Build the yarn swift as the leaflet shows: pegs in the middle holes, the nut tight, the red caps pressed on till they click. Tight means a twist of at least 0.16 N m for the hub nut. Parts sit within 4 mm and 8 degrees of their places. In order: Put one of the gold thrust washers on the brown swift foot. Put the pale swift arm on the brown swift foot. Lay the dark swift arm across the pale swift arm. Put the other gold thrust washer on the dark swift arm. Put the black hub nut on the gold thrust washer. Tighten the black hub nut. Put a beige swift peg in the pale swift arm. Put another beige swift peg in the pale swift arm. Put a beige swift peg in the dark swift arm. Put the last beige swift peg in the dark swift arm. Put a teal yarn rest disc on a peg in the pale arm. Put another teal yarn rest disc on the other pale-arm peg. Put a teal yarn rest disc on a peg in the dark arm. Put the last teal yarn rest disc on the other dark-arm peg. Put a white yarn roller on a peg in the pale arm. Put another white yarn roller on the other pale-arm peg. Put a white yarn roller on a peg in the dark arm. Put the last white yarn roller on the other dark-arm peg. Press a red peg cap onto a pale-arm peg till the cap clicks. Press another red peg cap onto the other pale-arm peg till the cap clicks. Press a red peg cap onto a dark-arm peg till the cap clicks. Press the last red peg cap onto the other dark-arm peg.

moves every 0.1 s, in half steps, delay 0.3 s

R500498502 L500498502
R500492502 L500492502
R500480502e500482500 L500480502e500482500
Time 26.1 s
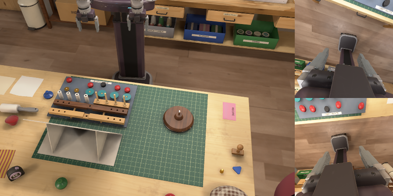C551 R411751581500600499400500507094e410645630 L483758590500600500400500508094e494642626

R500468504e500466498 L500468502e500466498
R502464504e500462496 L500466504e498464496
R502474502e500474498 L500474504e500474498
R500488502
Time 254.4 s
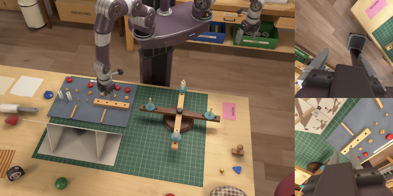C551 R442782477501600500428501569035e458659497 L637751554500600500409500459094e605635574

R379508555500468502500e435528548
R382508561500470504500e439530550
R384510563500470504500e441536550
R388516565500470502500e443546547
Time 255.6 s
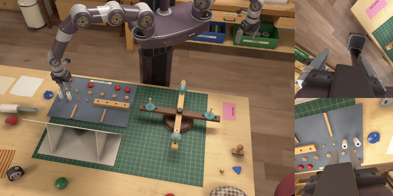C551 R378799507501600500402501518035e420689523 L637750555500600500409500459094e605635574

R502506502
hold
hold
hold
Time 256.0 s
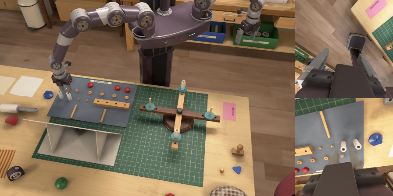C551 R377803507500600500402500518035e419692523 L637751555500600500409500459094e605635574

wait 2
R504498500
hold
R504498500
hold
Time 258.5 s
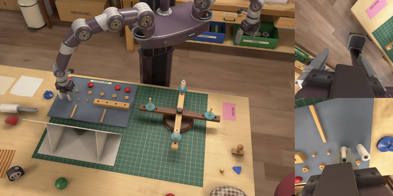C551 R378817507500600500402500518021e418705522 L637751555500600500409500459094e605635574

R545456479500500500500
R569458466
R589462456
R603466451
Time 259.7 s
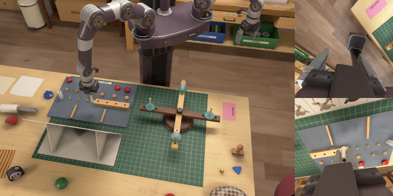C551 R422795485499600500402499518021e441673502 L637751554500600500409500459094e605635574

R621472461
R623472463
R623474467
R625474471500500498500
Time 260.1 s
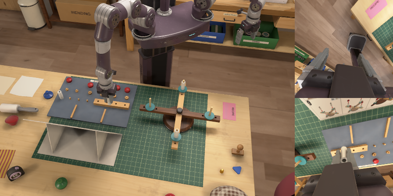C551 R448790475499600500402499518021e459666493 L637751554500600500409500459094e605635574

R625472473
R625472475
R625472477
R627472479
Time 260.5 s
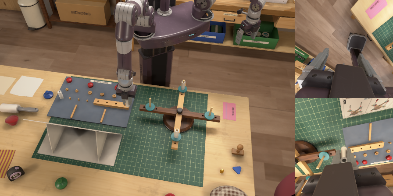C551 R474784468499600500402499518021e479661489 L637751554500600500409500459094e605635574

R627472481500500498500
R626474485
R626474489
R628474489
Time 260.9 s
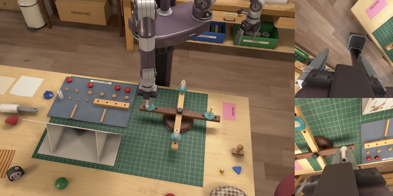C551 R501778463499600500402499518021e499657490 L637751554500600500409500459094e605635574

R626474493
R626474495500500498500
R628474497
R626474499
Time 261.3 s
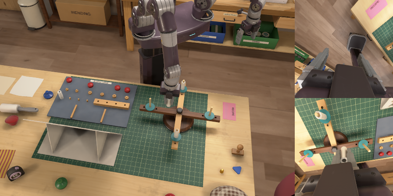C551 R532772460499600500402499518021e519657495 L637751554500600500409500459094e605635574

R624476501498500498500
R614484501
R602492501
R582500500
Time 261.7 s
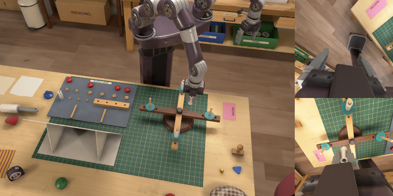C551 R556767459499600500402499518021e529659498 L638751554500600500409500459094e605635574

R560508500
R536518501
R516526502
R504522500
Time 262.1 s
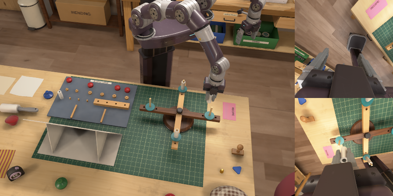C551 R578765460499600500402499519021e540667500 L638751555500600500409500459094e605635574

R500514500
hold
hold
hold
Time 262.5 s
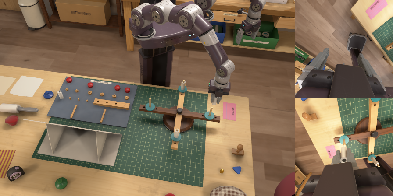C551 R583770459500600500402500519021e544672500 L638751555500600500409500459094e605635574

hold
hold
R492500502
hold
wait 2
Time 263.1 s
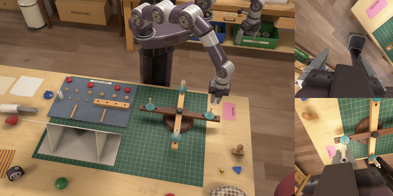C551 R584771459500600500402500518021e544673500 L638751555500600500409500459094e605635574

R496502502
R496510506
R496520508
R498526510
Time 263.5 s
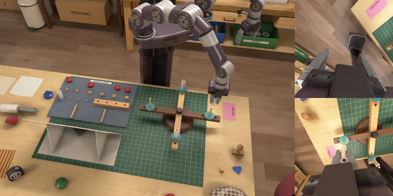C551 R583771459500600500402500518021e544673500 L638751555500600500409500459094e605635574

R498520506
R498514502
R496512498
R494514496
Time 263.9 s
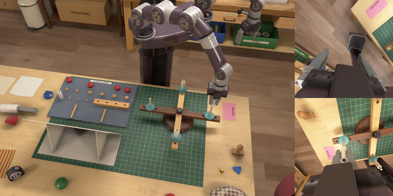C551 R583776461500600500402500519021e545675499 L638751555500600500409500459094e605635574

R494518498
R498520502
R498512504
hold
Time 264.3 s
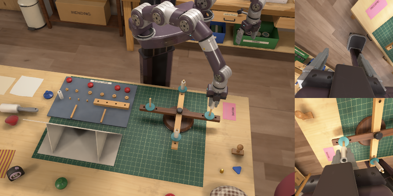C551 R582779460500600500402500518021e545677498 L638751555500600500409500459094e605635574

hold
R498506502
R498520500
R496538500
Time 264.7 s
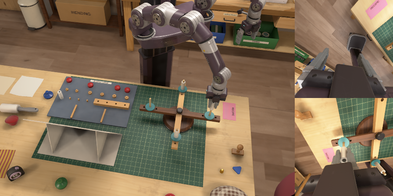C551 R583782461500600500402500518021e546679498 L638751555500600500409500459094e605635574

R496550500
R498548502
R498538502
R496526502
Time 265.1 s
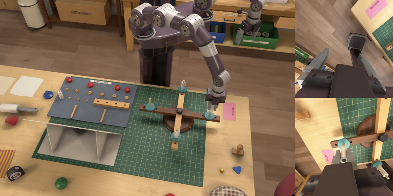C551 R582788461500600500402500518021e546683497 L638751555500600500409500459094e605635574

R496516502500500500517
hold
R498500500
R498498500
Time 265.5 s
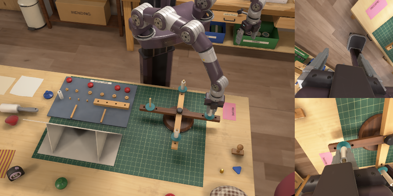C551 R582796461500600500402500519021e548690496 L638751555500600500409500459094e605635574

hold
R498490502
R498478502
R498462502
R494448502
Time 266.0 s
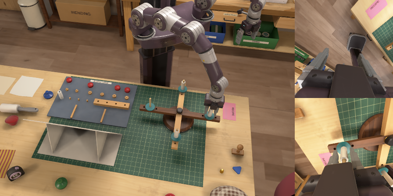C551 R582797461500600500402499519038e548691496 L638751555500600500409500459094e605635574

R482434500
R462432501
R432442502
R404460501
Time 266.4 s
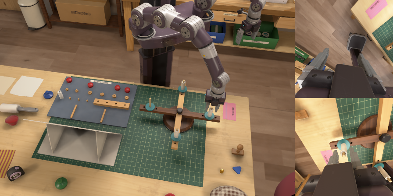C551 R582788461500600500402500518038e547685497 L638751555500600500409500459094e605635574

R384478501
R372490501
R368500503e437462478 Le498500500
R368506505
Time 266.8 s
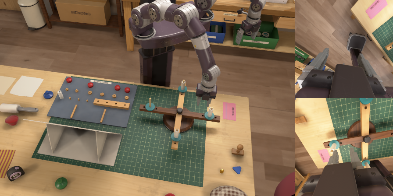C551 R566777460500600499402500518038e538670497 L638751555500600500409500459094e605635574

R370510505
R368512507
R370510509
R370510511500500500500
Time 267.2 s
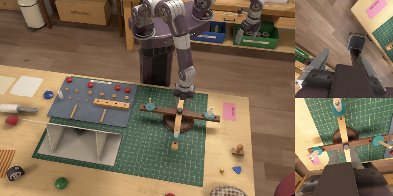C551 R539778461500600500402500518038e524661493 L638751554500600500409500459094e605635574

R370510515
R370510517
R373510519
R373510523
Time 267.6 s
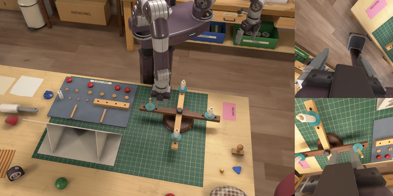C551 R508780462501600500402501518038e503659489 L637751554500600500409500459094e605635574

R371510525
R373510527
R375510529
R373510533
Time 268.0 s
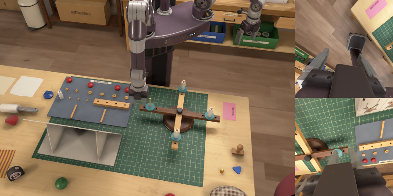C551 R480783466501600500402501518038e483659489 L637751554500600500409500459094e605635574

R375510535
R377510539
R377510541
R377510541500498502497
